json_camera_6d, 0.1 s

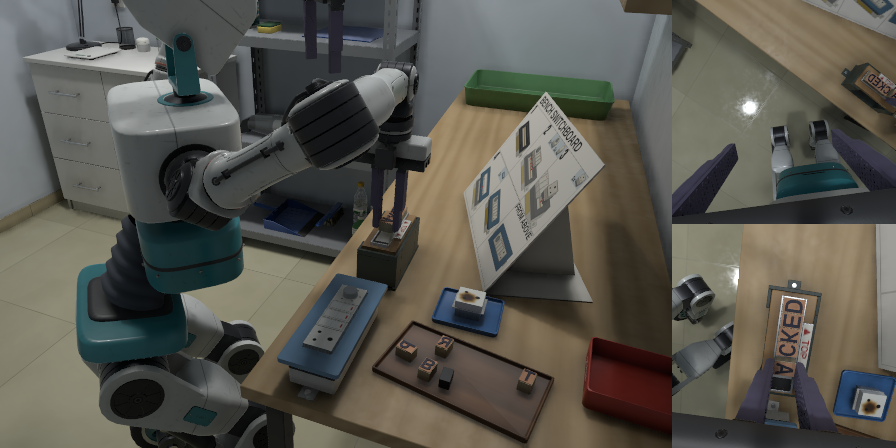R 95 -5 1005, -1 87 49, 93 19 -32, 27. L -29 -345 1142, -1 87 49, 38 45 -81, 128. Base. Camera 595, 1 -87 -49
{"right": {"position": [0.095, -0.005, 1.005], "rotation": [0.375, -0.450, 0.810, 0.927, 0.190, -0.323], "gripper": 0.027}, "left": {"position": [-0.029, -0.345, 1.142], "rotation": [0.926, -0.179, 0.333, 0.378, 0.453, -0.808], "gripper": 0.128}, "base": [0.000, 0.000, 0.000]}

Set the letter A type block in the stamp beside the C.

{"right": {"position": [0.095, -0.002, 1.007], "rotation": [0.375, -0.450, 0.811, 0.927, 0.190, -0.323], "gripper": 0.017}, "left": {"position": [-0.029, -0.345, 1.142], "rotation": [0.926, -0.179, 0.333, 0.378, 0.453, -0.808], "gripper": 0.128}, "base": [0.000, 0.000, 0.000]}
